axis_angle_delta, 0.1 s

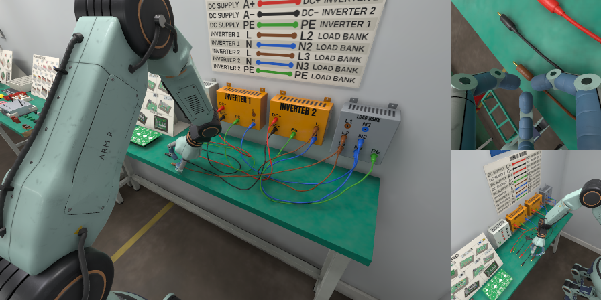R 409 244 27, -8 61 -79, 8 -78 -62, 16, tips 0 -17 133, 14 8 133, -14 8 133. Camera -2 -275 519, 66 47 -58, 55 -84 -6

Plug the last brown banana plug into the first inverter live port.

position: 0.1 0.5 -1.2; rotation: 0.30 0.95 -0.08 0.4; gripper: 1.6; index: 0.0 0.0 0.0; middle: 0.0 0.0 0.0
